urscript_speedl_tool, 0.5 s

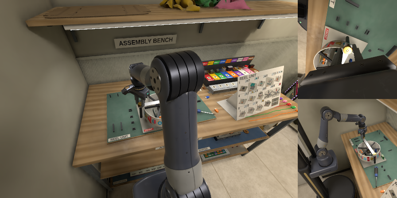R -52 528 505, 0 100 0, -80 0 60, 34. Base. Camera 688, 0 70 72, 100 0 0

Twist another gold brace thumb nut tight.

speedl(in_tool([-0.001, 0.000, 0.001, 0.00, 0.00, -0.92]), a=5)
rq_move(177)
set_base([0.000, 0.000, 0.000])
